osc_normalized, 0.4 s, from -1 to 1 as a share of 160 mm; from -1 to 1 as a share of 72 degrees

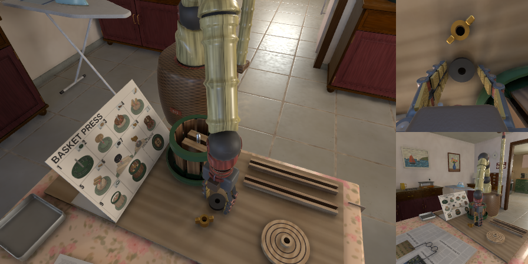R 492 371 814, -1 0 -100, -4 -100 1, 69. Base. Camera 852 516 1519, -60 -36 -71, -52 86 0

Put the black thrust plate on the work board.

[0.001, -0.006, 0.293, -0.001, 0.001, -0.036, 0.52, 0.000, 0.000, 0.000]
